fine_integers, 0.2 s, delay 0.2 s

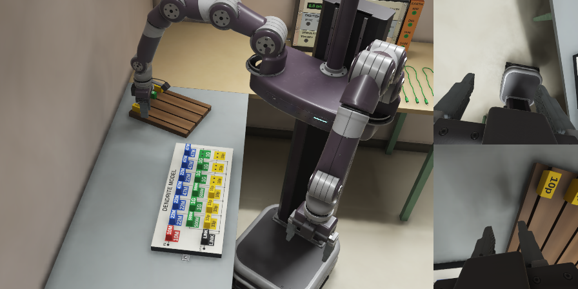R 223 -597 89, 0 1 -100, -84 -55 -1, 38. L 503 241 247, 0 0 -100, 0 -100 0, 94. Base. Camera 1270 464 1270, -61 -42 -67, -60 80 4
22252,-59741,8921,-27522,14864,67,3780,50311,24098,24748,-31414,1,35,9400,0,0,0

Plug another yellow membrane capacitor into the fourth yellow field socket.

19415,-66004,8530,-24954,19004,58,3780,50306,24107,24747,-31406,0,32,9400,2,-1,1
